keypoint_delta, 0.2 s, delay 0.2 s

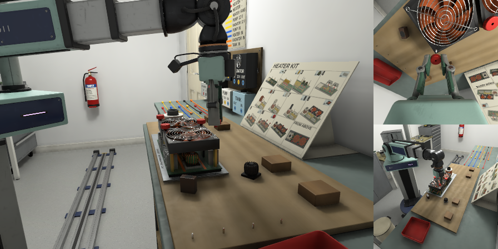R 62 124 567, 3 100 0, 30 -1 95, 24. Base. Camera 276, -1 24 97, 100 3 0

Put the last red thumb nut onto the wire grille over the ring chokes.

R503516502500499508489500492 B500500500
